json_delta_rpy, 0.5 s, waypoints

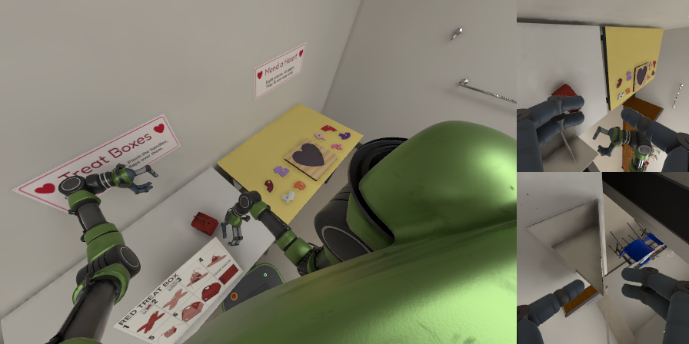R 324 -9 981, -52 63 -58, -83 -24 50, 46, tips 0 -32 130, 12 31 131, -12 31 130. L 674 154 1158, 2 -67 -74, 2 -74 67, 45, tips 0 32 130, 12 -31 131, -12 -31 131. Base. Camera 96 -36 1810, 49 -29 -82, -51 -86 0

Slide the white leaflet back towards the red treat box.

{"done": true}
